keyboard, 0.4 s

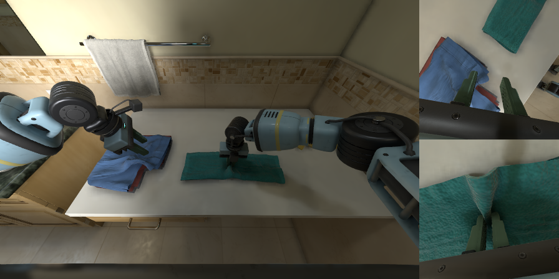R 96 531 366, -1 100 1, 100 1 -4, 11. L -219 345 308, 26 92 28, 34 18 -92, 39. Base. Head 0 46. Camera 1330, 0 72 70, 100 0 0

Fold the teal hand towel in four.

R> r13 x5
